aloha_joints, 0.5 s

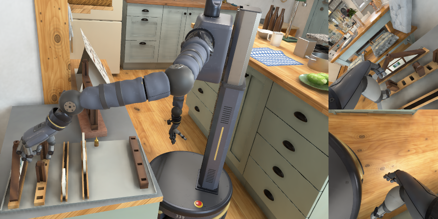R joints 21 25 -126 40 -123 11 -94, 121 -309 288, -65 17 -74, 69 -29 -67, 96, tips 15 -12 123, 21 106 124, 4 106 125, -13 107 122, -28 104 102. L joints -44 89 29 71 86 -38 13, 459 714 820, 1 0 -100, -88 -48 0, 38, tips 15 -20 124, 24 -73 125, 7 -74 125, -10 -40 66, -22 -39 60. Torso joints 602. Base. Camera -10 1325 1413, 14 -87 -48, -97 -22 12
[-0.769, 1.550, 0.500, 1.240, 1.507, -0.671, 0.231, 0.40, 0.015, -0.020, 0.124, 0.024, -0.073, 0.125, 0.007, -0.074, 0.125, -0.010, -0.040, 0.066, -0.022, -0.039, 0.060, 0.365, 0.440, -2.204, 0.691, -2.155, 0.196, -1.644, 1.00, 0.015, -0.012, 0.123, 0.021, 0.106, 0.124, 0.004, 0.106, 0.125, -0.013, 0.107, 0.122, -0.028, 0.104, 0.102, 0.602, 0.000, 0.000, 0.000]

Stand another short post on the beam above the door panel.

[-0.923, 1.660, 0.373, 1.190, 1.708, -0.444, 0.218, 0.38, 0.015, -0.022, 0.124, 0.024, -0.072, 0.125, 0.007, -0.072, 0.125, -0.010, -0.040, 0.066, -0.021, -0.039, 0.060, 0.365, 0.441, -2.203, 0.692, -2.157, 0.196, -1.643, 1.00, 0.015, -0.012, 0.123, 0.021, 0.106, 0.124, 0.004, 0.106, 0.125, -0.013, 0.107, 0.122, -0.028, 0.104, 0.102, 0.602, 0.000, 0.000, 0.000]
